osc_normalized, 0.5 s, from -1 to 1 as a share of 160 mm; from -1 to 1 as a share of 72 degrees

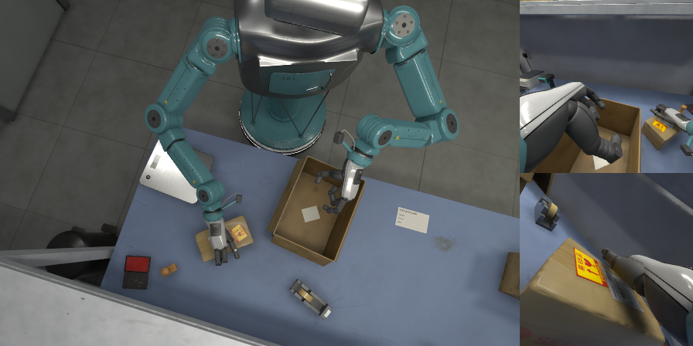R 683 -293 45, 41 0 -91, 91 0 41, 0, tips 64 96 80, 23 81 105, 4 85 111. L 553 11 284, 12 -66 -74, -98 -17 0, 39, tips 16 -10 114, 15 -84 116, 6 -44 74. Camera 665 -159 1128, -21 1 -98, 7 100 -1

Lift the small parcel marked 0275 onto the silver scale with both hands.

[-0.403, 0.054, 0.000, 0.001, -0.001, -0.056, 1.00, 0.000, 0.000, 0.000, 0.000, 0.000, 0.000, 0.006, 0.001, 0.001, 0.000, 0.000, 0.000, 0.000, 0.000, 0.000, 0.19, 0.000, 0.000, 0.000, 0.000, 0.000, 0.000, 0.000, 0.000, 0.000]
